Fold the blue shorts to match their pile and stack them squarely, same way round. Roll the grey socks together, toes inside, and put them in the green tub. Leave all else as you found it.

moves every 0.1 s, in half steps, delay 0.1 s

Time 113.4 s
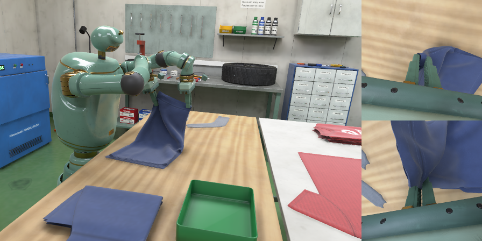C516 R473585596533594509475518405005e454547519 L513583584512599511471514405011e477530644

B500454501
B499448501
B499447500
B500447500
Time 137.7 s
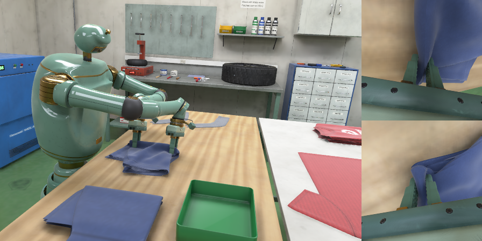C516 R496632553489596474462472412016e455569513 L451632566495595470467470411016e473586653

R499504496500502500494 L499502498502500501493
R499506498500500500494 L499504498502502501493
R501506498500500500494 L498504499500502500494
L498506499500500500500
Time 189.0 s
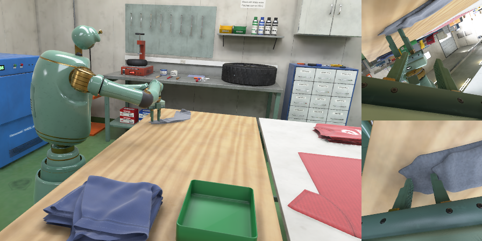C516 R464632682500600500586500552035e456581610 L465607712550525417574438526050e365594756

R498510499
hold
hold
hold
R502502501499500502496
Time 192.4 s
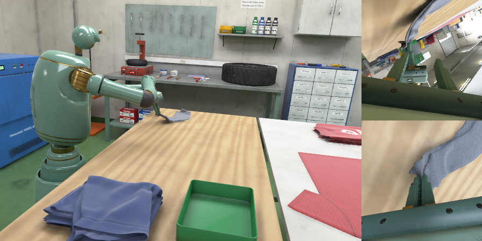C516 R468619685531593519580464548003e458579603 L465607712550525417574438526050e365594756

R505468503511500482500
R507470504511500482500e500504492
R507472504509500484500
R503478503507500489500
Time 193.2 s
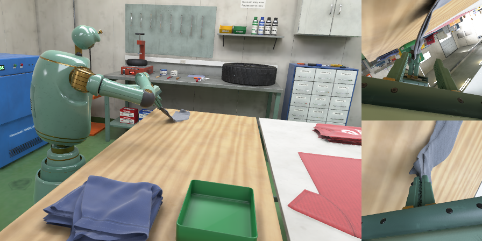C516 R471609686548583529571444543003e459577601 L465607712550525417574438526050e365594756

hold
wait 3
L500502492
L503506482
L508510469
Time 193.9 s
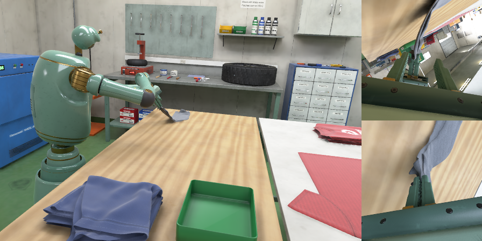C516 R471609686548583529571444543003e459578601 L466608712550525417574438526050e365594755

L511512459
L512512456
L514512456
R498498499 L516512457
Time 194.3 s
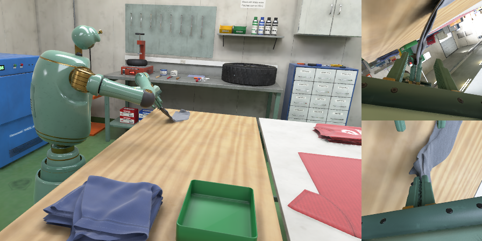C516 R471609686548583529571444542003e459578601 L468610704550525417574438526050e368596752

L517512459
L519512460
L522512458
L523510461
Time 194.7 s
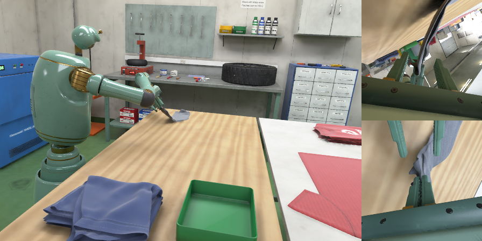C516 R471609686548583529571444543003e459578601 L472613695550525417574438526050e372598748

L522510463
L518508472
L513504481
L507500489
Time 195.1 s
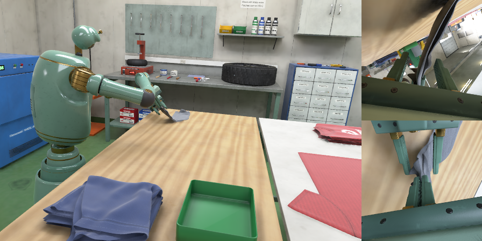C516 R471609686548583529571444542003e459578601 L477616687550525417574438526050e377599742

hold
hold
hold
L498500499500500500491
hold
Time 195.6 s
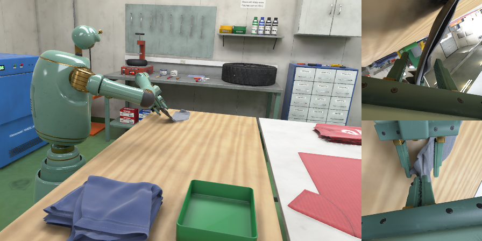C516 R471609686548583529571444543003e459578601 L478616686550525417574438526050e378599741

hold
hold
L498498499500500500491
hold
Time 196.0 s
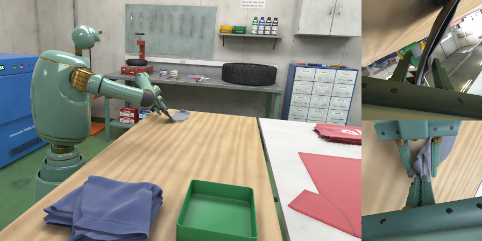C516 R471609686548583529571444542003e459578601 L478616686550525417574438526032e378599741

hold
hold
L500498500500500500491
hold
hold
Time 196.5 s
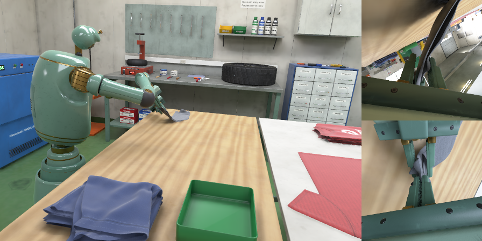C516 R471609686548583529571444543003e459578601 L478616686550525417574438526023e378599741

hold
L498500499500500500491
hold
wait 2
L500498500500500500486
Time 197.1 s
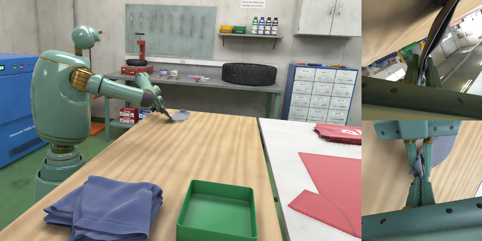C516 R471609686548583529571444543003e459578601 L478616686550525417574438526014e378599741

hold
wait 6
R498498499500500500512
hold
hold
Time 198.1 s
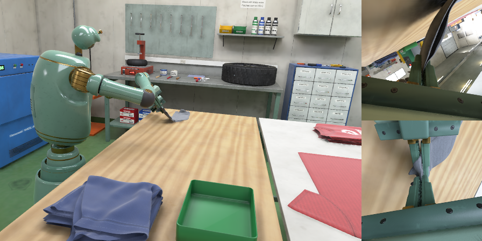C516 R471609686548583529571444543003e459578601 L478616686550525417574438526004e378599741

hold
hold
hold
R501498498500500500507
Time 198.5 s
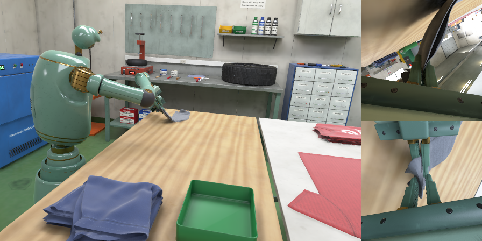C516 R471609686548583529571444543015e459578601 L478616686550525417574438526004e378599741

hold
hold
R498500499
R498500499500500500508
hold
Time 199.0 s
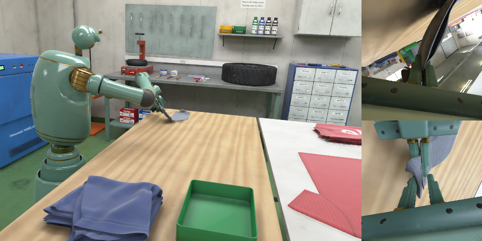C516 R471609686548583529571444543022e459577601 L478616686550525417574438526004e378599741

hold
hold
R494492500
R485480500
R477464494501500498503
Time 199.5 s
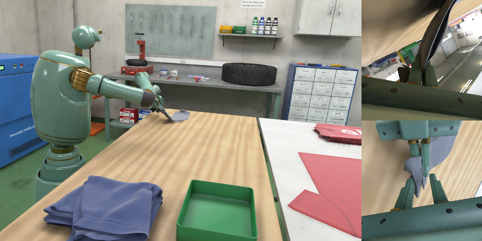C516 R470608686548583529571444543030e459577601 L478616686550525417574438526004e378599741

R469450485
R474448472500500500512
R491456456
R512470439499500502515
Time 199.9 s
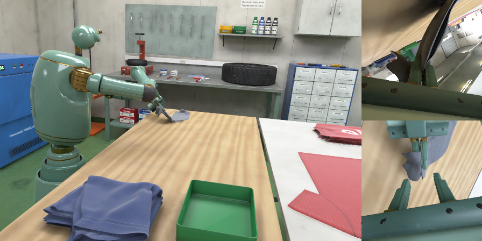C516 R465598682549582529570443543045e461571600 L478616686550525417574438526004e378599741

R528480425
R535488422500494500510
R537496433498480501500
R536500441495470503509e485530417
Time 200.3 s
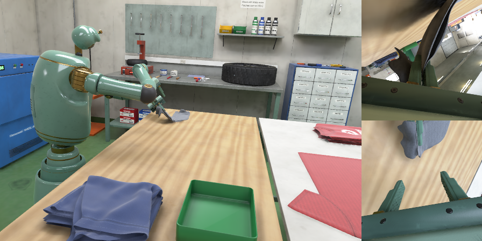C516 R471594667547582531569443545070e462569584 L478616686550525417574438526004e378599741

R535502447497468503500
R534502449498468501510
R536502452498468501500
R539502457498468501510
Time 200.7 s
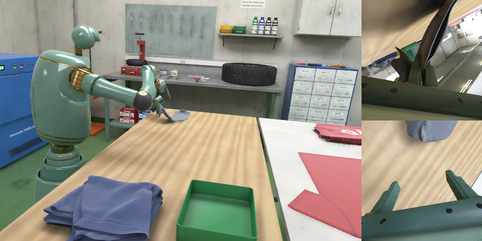C516 R479595655537584540556446562089e458574567 L478616686550525417574438526004e378599741

R539504461498468501500
R538504465498468501508
R534504472498472501500
R528504479498476501503
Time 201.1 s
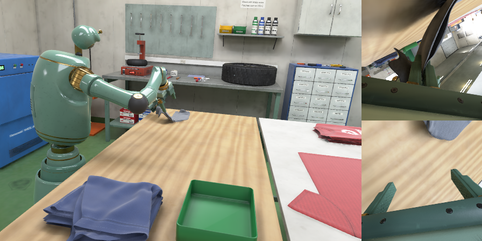C516 R488595647526585546541447574107e455575558 L478616686550525417574438526004e378599741

R520504487499484502500
R512502493500492500500
hold
hold
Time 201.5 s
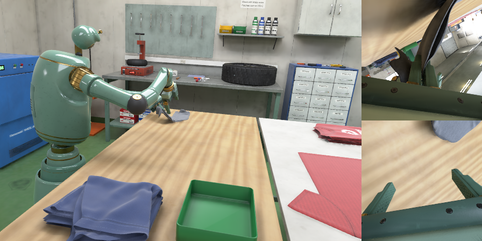C516 R492596645520585548533448578110e454576556 L478616686550525417574438526004e378599741

R498498499500500500500
R498500499
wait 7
L500498500501498496500
L503498503504498493500
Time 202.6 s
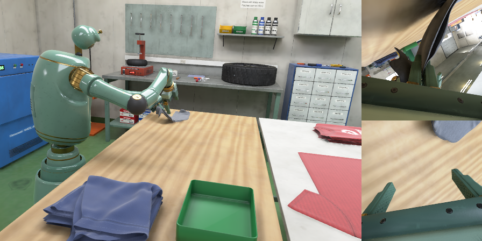C516 R492596645520585548533447578110e454576556 L478616686550525417574438526004e378599741

L505498505509496488500
L509496506512494485500
L511494507513494481500
L512494507516494477500
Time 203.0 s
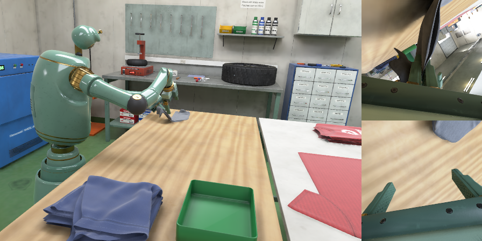C516 R492596645520585548533447578110e454576556 L479616687554526420568430524004e377600741

L512494507519492476500
L512494509521492477500
L510496509520494479500
L511496507520496479500e498498508
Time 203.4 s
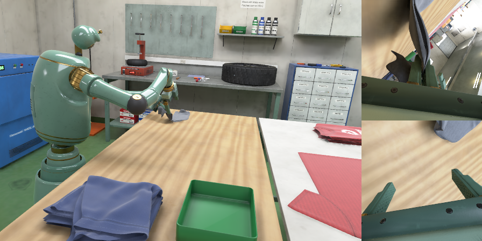C516 R492596645520585549533447578110e454576556 L482615689563526427554417516004e376601742

L511496507520496479500e498496508
L510494509522496479500e497498503
L509494506524496481500
L509496506522496481500
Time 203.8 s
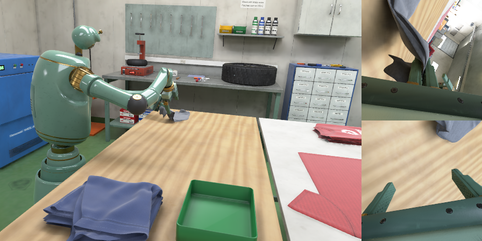C516 R492596645520585548533447578110e454576556 L485614690569527433539408503004e375600743

L509496506522498481500
L509496506524498481500
L507496506524498481500
L507496506524500481500
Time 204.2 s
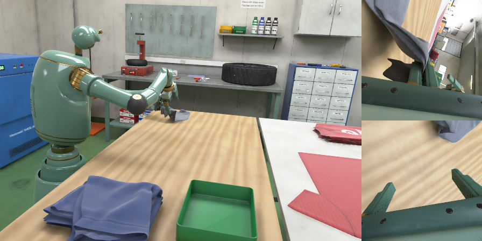C516 R492596645520585548533448579110e454576556 L487614692574528439526404488004e375600743

L507498506523500483500
L507496504525500484500
L505496503525500484500
L505496505525502484500
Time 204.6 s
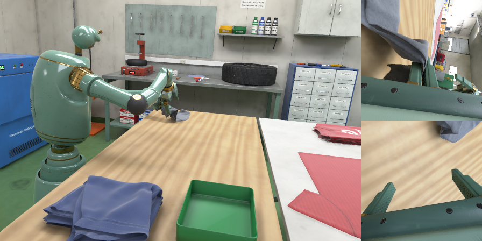C516 R492596645520585548533448578110e454576556 L489613693578529445514406470004e375600743

L503496505525502484500
L503498503525502484500
L503498503525502484500
L503498503525504484500
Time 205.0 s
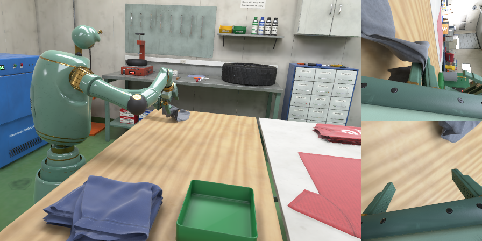C516 R492596645520585548533447578110e454576556 L490613694581529449502412453004e376599744

L503498503524504486500
L503498503526504486500
L502496501526506486500
L501496502526506486500
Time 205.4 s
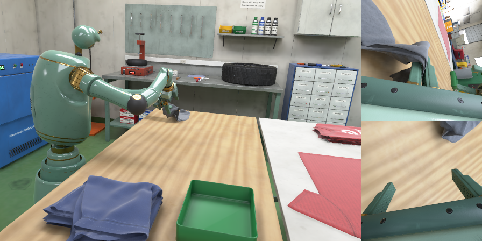C516 R492596645520585548533447578110e454576556 L491613695583529452491423437004e376599744

L501498502524506486500
L502498501525506484500
L500498500526508486500
L500498500526508486500
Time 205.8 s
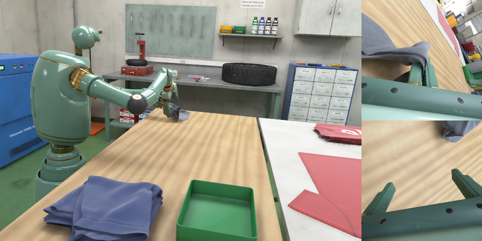C516 R492596645520585548533447578110e454576556 L491612695584529454480438424004e376598744

L499498502522506487500
L499498502519506491500
L498498499514506493500
L498500499510502494500
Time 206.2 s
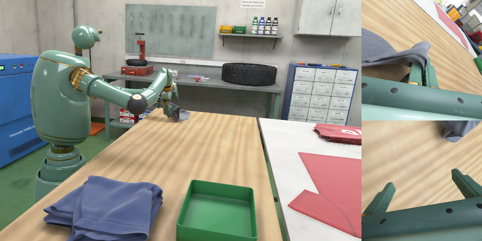C516 R492596645520585548533447578110e454576556 L491612695584530455470455416004e377596745

hold
hold
hold
hold
L500498500500502500500
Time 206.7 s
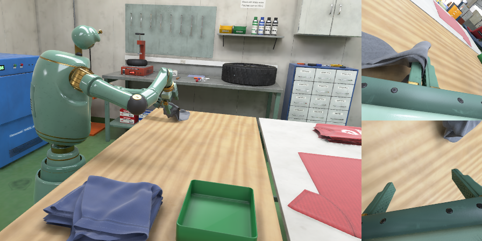C516 R492596645520585548533447578110e454576556 L491612695584529455469459414004e376596745

hold
L498498499500500500500
hold
hold
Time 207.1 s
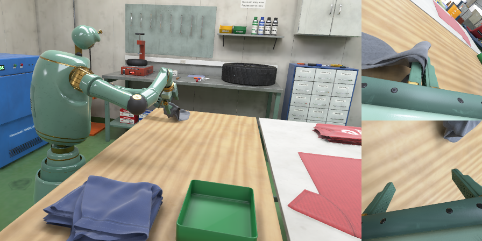C516 R492596645520585548533447578110e454576556 L491612695584530455468459415004e377596746

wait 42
L502498499503502497500
L505496497506504491500
L509492496512506485500
L512490495516506479500
